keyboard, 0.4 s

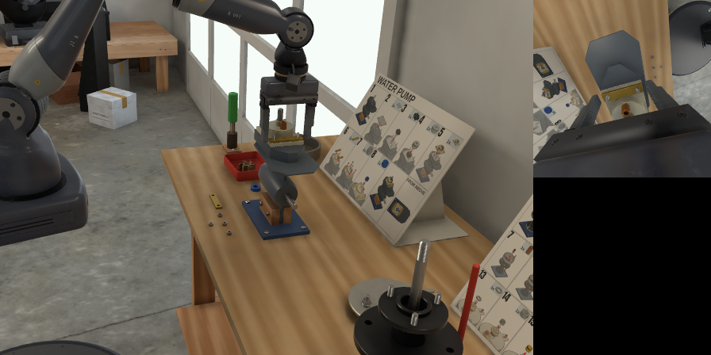R 61 472 1195, -1 100 -1, -95 -1 -31, 84. Base. Camera 700, 2 43 90, 100 -4 0

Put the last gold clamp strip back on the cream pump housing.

> a4 r29 w2 q5
